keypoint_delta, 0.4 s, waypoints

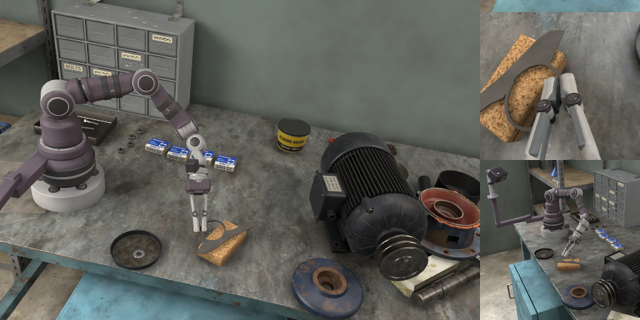R -8 665 709, 15 64 -76, -98 0 -19, 2. Camera 711, 7 56 83, 99 -12 0

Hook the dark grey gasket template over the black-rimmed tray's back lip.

R496482499496499500505499502
